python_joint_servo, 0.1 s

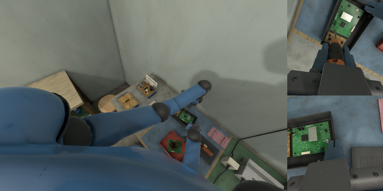R joints 4 -21 116 -16 -55 24, 444 -289 846, 62 -27 -74, -40 -92 0, 2. L joints -42 53 44 0 -98 -57, 549 -207 965, 0 0 -100, -99 16 0, 33. Torso joints 708. Base. Camera 97 22 1622, 54 17 -83, 30 -95 0
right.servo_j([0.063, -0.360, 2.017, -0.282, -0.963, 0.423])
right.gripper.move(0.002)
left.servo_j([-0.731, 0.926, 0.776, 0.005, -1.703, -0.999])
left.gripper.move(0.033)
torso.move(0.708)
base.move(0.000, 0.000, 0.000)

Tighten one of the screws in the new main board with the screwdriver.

right.servo_j([0.063, -0.358, 2.018, -0.280, -0.969, 0.420])
right.gripper.move(0.000)
left.servo_j([-0.731, 0.928, 0.763, -0.002, -1.689, -1.497])
left.gripper.move(0.023)
